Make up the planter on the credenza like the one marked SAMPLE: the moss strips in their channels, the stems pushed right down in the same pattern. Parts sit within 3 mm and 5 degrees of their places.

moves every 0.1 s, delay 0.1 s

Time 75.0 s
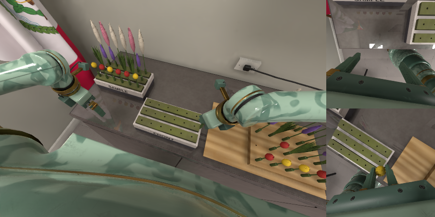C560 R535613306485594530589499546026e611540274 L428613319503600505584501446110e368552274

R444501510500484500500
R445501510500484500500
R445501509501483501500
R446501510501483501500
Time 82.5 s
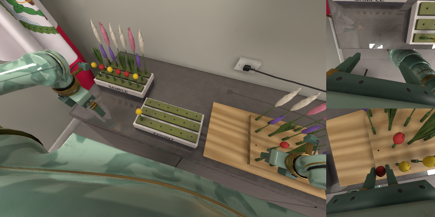C560 R602637276512594532594500467026e634545212 L428613319503600505584501446110e368552274

R500498500
R500491500
R500481500
R499469501
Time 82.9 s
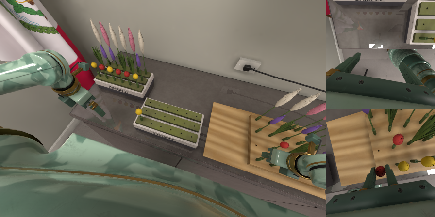C560 R602634276512594532594500467026e634544211 L428613319503600505584501446110e367552274

R496460503500498500500
R487461510500494500500
R477469519500491500500
R466478527500487500500e502496543
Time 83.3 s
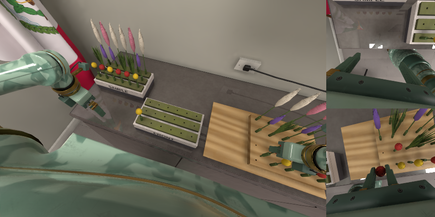C560 R598618280510594533596500473026e634541207 L428613319503600506584501446110e368552274

R457486531500483500500
R452490530500481500500
R449493527500481500500
R447496523500481500500
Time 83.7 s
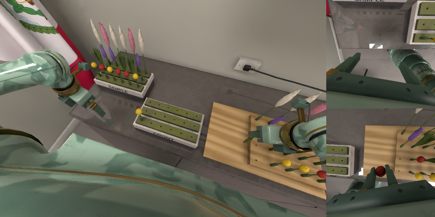C560 R579612292501594534600500498026e634539229 L428613319503600505584501446110e367552274

R446498519500481501500
R445499516500481501500
R444500514500482500500e472501553
R444501512500482500500e468500550
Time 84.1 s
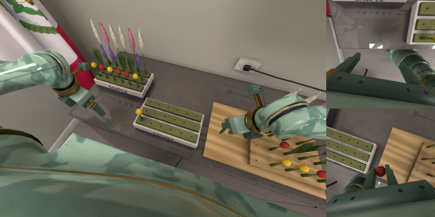C560 R555612300492594533596500526026e626541254 L428613319503600505584501446110e367552274

R444501510500482501500
R444502509500482501500
R444502510501482501500
R444502510500482501500
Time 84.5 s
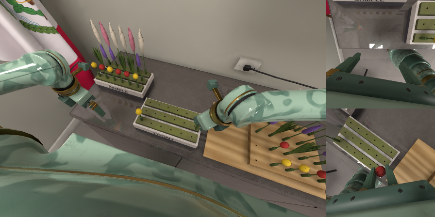C560 R530613305483594529585500552026e610541274 L428613319503600505584501446110e367552274

R444502510500481500500
R445502510500481500500
R445503510500481501500
R447503510500482501500
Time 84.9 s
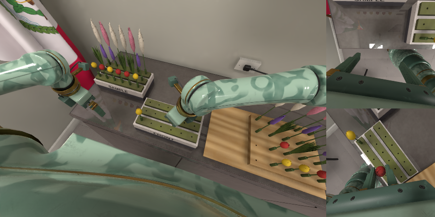C560 R505614309476594522567500574026e591544288 L428613319503600505584501446110e368552274

R450503511501484501500
R462503509501489501500
R476502506500494501500
R489501503
